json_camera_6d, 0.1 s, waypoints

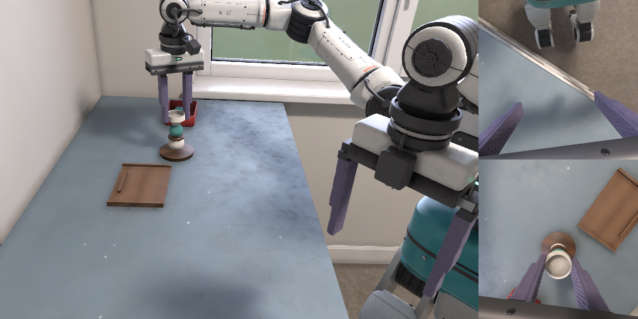R -159 -111 1036, -6 85 52, -88 20 -43, 45. L 181 118 529, -6 86 51, 68 41 -61, 128. Base. Camera 555, 6 -86 -51
{"right": {"position": [-0.159, -0.111, 1.036], "rotation": [0.467, 0.482, -0.742, -0.882, 0.196, -0.429], "gripper": 0.045}, "left": {"position": [0.181, 0.118, 0.529], "rotation": [0.731, -0.313, 0.607, 0.680, 0.410, -0.608], "gripper": 0.128}, "base": [0.000, 0.000, 0.000]}

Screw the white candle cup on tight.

{"right": {"position": [-0.160, -0.104, 1.040], "rotation": [0.086, 0.514, -0.854, -0.994, -0.009, -0.105], "gripper": 0.035}, "left": {"position": [0.181, 0.118, 0.530], "rotation": [0.731, -0.313, 0.606, 0.680, 0.409, -0.608], "gripper": 0.128}, "base": [0.001, 0.000, 0.001]}
